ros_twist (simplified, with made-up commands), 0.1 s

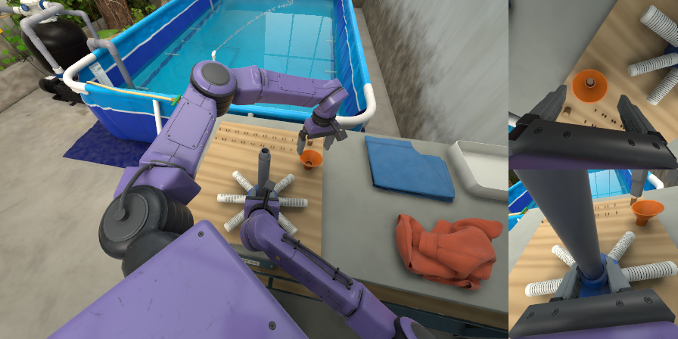R 357 292 95, 61 57 -54, 68 -73 0, 46. L 605 286 132, -1 -1 -100, -88 48 1, 94. Base. Head 47 53. Camera 101 55 678, 41 44 -80, 73 -68 0

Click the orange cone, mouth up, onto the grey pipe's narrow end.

right_twist: {linear: {x: 0.000, y: 0.000, z: 0.000}, angular: {x: 0.00, y: 0.00, z: 0.00}}
right_gripper: {position: 0.035}
left_twist: {linear: {x: 0.010, y: 0.000, z: -0.040}, angular: {x: -0.01, y: 0.00, z: -0.04}}
left_gripper: {position: 0.094}
cmd_vel: {linear: {x: 0.000, y: 0.000}, angular: {z: 0.00}}
head: {pan: 0.00, tilt: 0.00}
